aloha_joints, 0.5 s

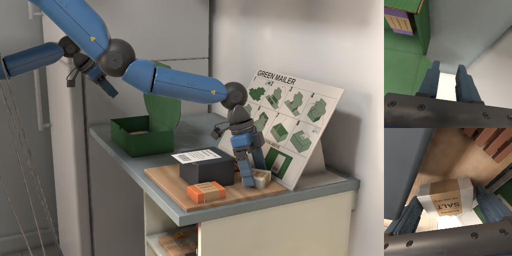R joints 22 36 42 -9 -62 31, 630 -470 874, 20 -24 -95, 76 65 0, 94. L joints -7 -23 130 -5 -67 8, 429 190 999, 64 0 -77, 0 100 0, 30. Torso joints 798. Base. Camera -56 -1518 1350, 41 87 -27, 90 -43 0
[-0.125, -0.402, 2.266, -0.090, -1.171, 0.134, 0.32, 0.380, 0.621, 0.741, -0.164, -1.087, 0.546, 1.00, 0.798, 0.000, 0.000, 0.000]

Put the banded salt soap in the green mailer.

[-0.125, -0.401, 2.266, -0.090, -1.171, 0.134, 0.32, 0.380, 0.624, 0.733, -0.165, -1.083, 0.547, 0.76, 0.798, 0.000, 0.000, 0.000]
